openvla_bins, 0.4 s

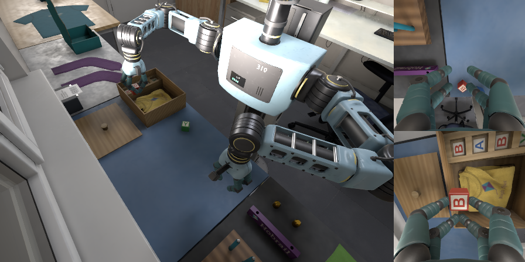R -258 -183 867, -11 68 73, 82 -35 45, 29, tips 19 -23 131, 19 22 131, -19 5 131, -19 -6 130. L 98 143 609, -4 63 78, -61 -63 47, 26, tips 19 21 131, 19 -21 131, -19 -21 131, -19 21 131. Base. Camera 716, 4 -63 -78

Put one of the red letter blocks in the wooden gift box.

104 103 152 122 115 123 31 128 128 128 128 128 128 128 128 128 128 128 128 128 128 128 128 128 128 59 128 128 128 128 128 128 128 128 128 128 128 128 128 128 128
